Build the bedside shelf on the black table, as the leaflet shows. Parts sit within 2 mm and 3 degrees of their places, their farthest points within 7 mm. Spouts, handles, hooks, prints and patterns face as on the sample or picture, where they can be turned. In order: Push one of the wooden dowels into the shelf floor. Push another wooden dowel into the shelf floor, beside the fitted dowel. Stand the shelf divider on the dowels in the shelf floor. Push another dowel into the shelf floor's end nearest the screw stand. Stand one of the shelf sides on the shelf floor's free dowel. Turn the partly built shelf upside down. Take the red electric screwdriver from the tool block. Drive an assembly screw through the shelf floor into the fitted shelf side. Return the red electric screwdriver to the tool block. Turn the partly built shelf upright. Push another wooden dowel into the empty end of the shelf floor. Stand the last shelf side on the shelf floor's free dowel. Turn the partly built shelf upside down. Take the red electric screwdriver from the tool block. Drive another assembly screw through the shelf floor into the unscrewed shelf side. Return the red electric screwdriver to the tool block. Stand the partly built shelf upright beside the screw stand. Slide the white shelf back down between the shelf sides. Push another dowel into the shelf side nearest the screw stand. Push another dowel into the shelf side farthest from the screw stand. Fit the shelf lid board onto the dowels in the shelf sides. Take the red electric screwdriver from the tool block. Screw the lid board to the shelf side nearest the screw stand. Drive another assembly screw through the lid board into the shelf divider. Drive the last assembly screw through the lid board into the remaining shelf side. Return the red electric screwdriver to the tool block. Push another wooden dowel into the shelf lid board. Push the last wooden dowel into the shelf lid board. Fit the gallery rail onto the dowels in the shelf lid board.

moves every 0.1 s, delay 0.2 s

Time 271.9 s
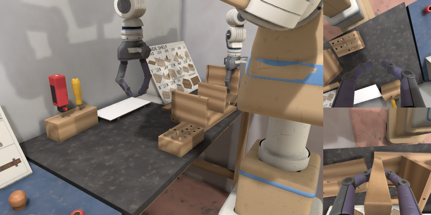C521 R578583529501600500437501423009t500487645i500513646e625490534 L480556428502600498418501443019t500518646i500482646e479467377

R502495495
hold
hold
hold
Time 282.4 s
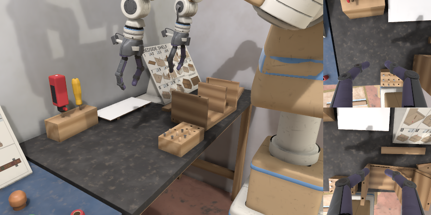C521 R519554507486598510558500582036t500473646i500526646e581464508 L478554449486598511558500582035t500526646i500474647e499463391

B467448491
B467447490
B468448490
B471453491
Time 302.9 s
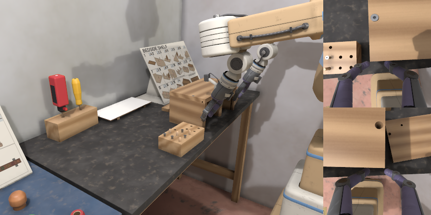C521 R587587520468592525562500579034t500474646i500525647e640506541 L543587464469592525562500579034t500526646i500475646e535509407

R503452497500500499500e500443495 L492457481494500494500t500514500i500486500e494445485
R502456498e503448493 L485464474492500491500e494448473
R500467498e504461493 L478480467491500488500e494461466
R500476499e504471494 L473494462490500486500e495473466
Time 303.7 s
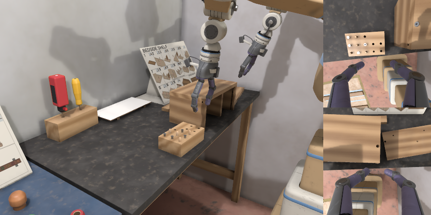C521 R588563519470593523562500579034t500474646i500525647e641476538 L531574440496600503562499579061t500539646i500461646e530483389

L495506491
L500501497499499500500
hold
L501498500
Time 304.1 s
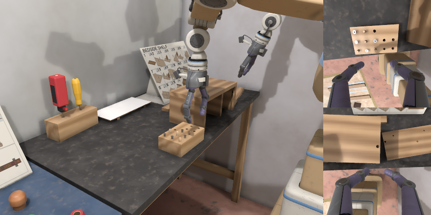C521 R588563519470593523562500579034t500474646i500525647e641476538 L527578435502600499561500579062t500539646i500461646e529485387

hold
hold
L502498501
hold
hold
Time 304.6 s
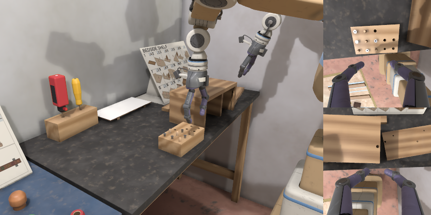C521 R588563519470593523562500579034t500474646i500525647e641476538 L527578435502600499561500579062t500539646i500461646e529485388

hold
R501497500 L501497500
R501493500e500500502 L501493500e500498502
R502487500e500497503 L501487500e500494501
R502481499e500491503 L501481500e500489501
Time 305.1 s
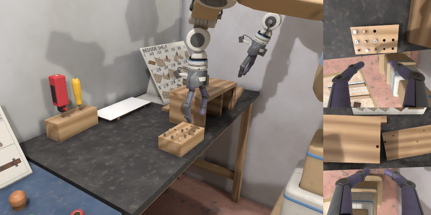C521 R588562519470593523562500579034t500474646i500525647e641476538 L527577436502600499561500579062t500539646i500461646e529484388

R502476499e500487502 L502476500e500485501
R501471500e501483502 L502471499e500482500
R501473500e501482501 L501472499e500481501
R501476499e500483501 L501476499e500482502
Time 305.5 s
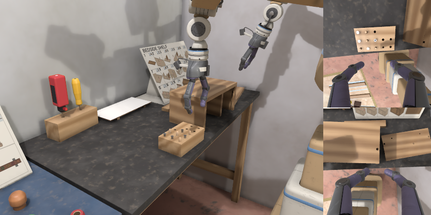C521 R588552519470593523562500579034t500474646i500525647e641470539 L527567436502600499561500579062t500539646i500461646e529478387

R501478499e500484501 L502478500e500483503
R502478500e500483501 L502477500e500483502
R502478500e500483501 L501477500e500482502
R502477499e500482501 L501477500e500481502
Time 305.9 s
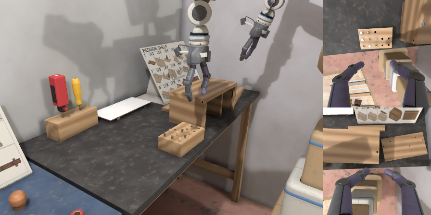C521 R588542519470593523562500579034t500474646i500525647e641462539 L527556436502600499561500579062t500539646i500461646e529470387

R502478499e500484501 L502478499e500483502
R501477500e500484501 L502477499e500483502
R501477500e500483501 L501476500e500482502
R501478500e500483501 L501478500e500482503
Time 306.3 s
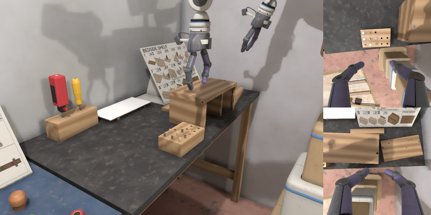C521 R588534519470593523562500579034t500474646i500525647e641454540 L527548436502600499561500579062t500539646i500461646e529462386

R502478500e500483501 L502478500e500482503
R502477500e500482501 L502478500e500483503
R502478499e500480500 L502477500e500483502
R501482499e499483500 L502481499e500487502
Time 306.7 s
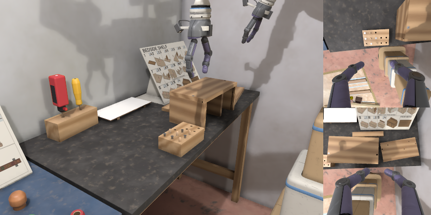C521 R588523519470593523562500579034t500474646i500525647e641446540 L527538436502600498561500579062t500539646i500461646e529455387

R501488499e499488500 L502488499e500492503
R502493500 L501494499e501498504
hold
R502498500
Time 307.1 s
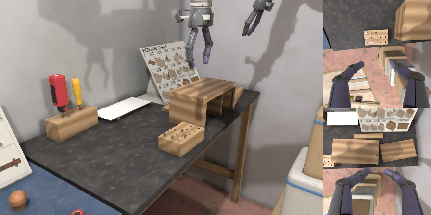C521 R588520519470593523562500579034t500474646i500525647e641441540 L527534436502600498561500579062t500539646i500461646e528451386

hold
hold
hold
B501504495
B504512484
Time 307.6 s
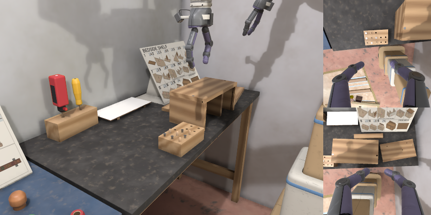C521 R588519519470593523562500579034t500474646i500525647e641440540 L527534436502600499561500579062t500539646i500461646e528451386

B507521471
B510530459
B512538448
B515545439
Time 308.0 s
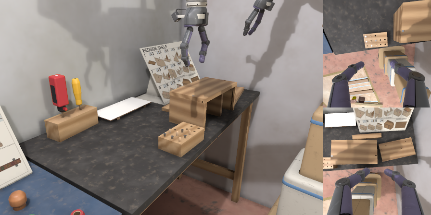C521 R589519519472593525568500574034t500474646i500525647e643441535 L522534441501600498567500574062t500539646i500461646e519451391

L501498499 B518550432
B519554427
B521557421
B522559419
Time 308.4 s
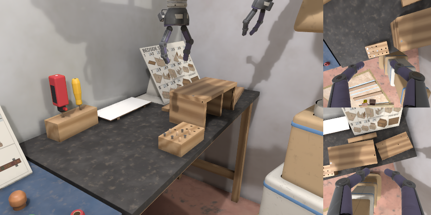C521 R589519517478593530580500559034t500474646i500525647e645441524 L508534453501600498580500560062t500539646i500461646e496451406

B521557421
B520555424
B519553427
B517548435
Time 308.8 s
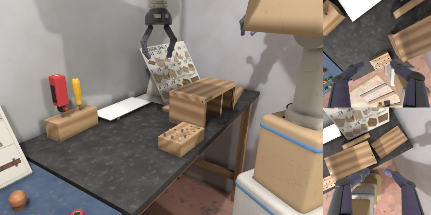C521 R588519516485593535592500539034t500474646i500525647e645441509 L495534473501600498592500540062t500539646i500461646e473451429

B514542444
B511534454
B508525466
B505516478
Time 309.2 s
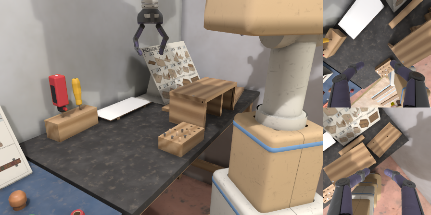C521 R588519515491593537597500523034t500474646i500525647e643441499 L488534488501600498597500524062t500539646i500461646e459451449

B502507490
L502498498
hold
hold
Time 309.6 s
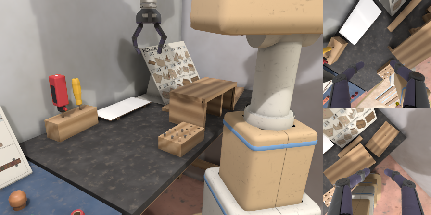C521 R588519515493593537598500519034t500474646i500525647e643440496 L488534492500600498598500520062t500539646i500461646e457451454

hold
hold
hold
hold
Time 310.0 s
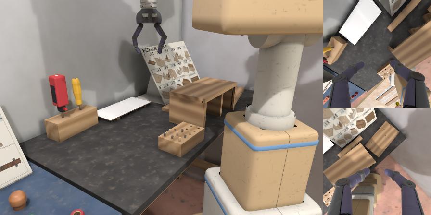C521 R588519515493593537598500519034t500474646i500525647e642440496 L488534492500600498598500520062t500539646i500461646e456451453

hold
L496499497500496500500e499497499
L490499494500490500500e495494495
L480499490500482501500e489489489
